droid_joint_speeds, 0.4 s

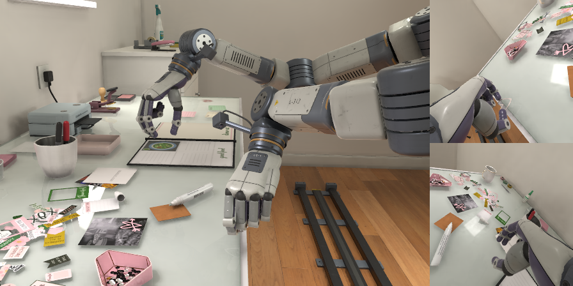R joints 59 32 -39 74 60 -73 4, 698 -214 117, -5 13 -99, 93 37 0, 33, tips 15 23 124, 23 71 125, 6 71 125, -10 40 66, -22 39 60. L joints 79 14 -99 89 51 -108 135, 558 83 18, 3 6 -100, -51 -86 -7, 10, tips 17 -29 106, 18 -65 107, 6 -43 72, -10 -40 64, -22 -39 58. Torso joints 584. Camera 654 668 351, -8 -95 -29, -100 8 1

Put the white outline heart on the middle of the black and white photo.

[0.00, 0.00, 0.00, 0.00, 0.00, 0.00, 0.00, 0.66, 0.000, 0.000, 0.000, 0.000, 0.000, 0.000, 0.000, 0.000, 0.000, 0.000, 0.000, 0.000, 0.000, 0.000, 0.000, 0.10, 0.04, -0.05, -0.10, -0.14, 0.42, -0.59, 0.92, 0.000, -0.004, 0.001, 0.000, 0.004, 0.001, 0.000, 0.000, -0.007, 0.002, 0.000, -0.007, 0.002, -0.003, -0.005, 0.000]
